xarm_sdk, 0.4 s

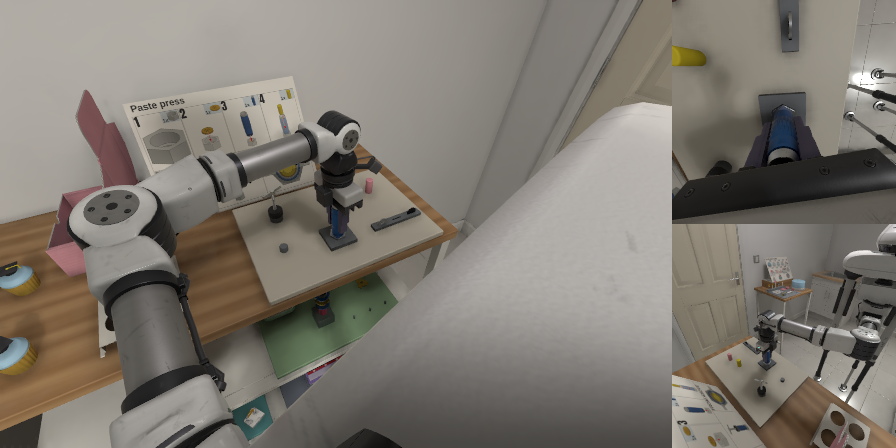R 605 -423 924, 0 0 -100, -99 13 0, 29. Camera 230 -57 1409, 53 -51 -68, -69 -72 0
arm.set_servo_cartesian([604.7, -422.9, 923.9, -179.7, -0.2, -97.3])
arm.set_gripper_position(224)

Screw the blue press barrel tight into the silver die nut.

arm.set_servo_cartesian([603.7, -423.1, 922.9, -179.9, -0.2, -137.5])
arm.set_gripper_position(0)
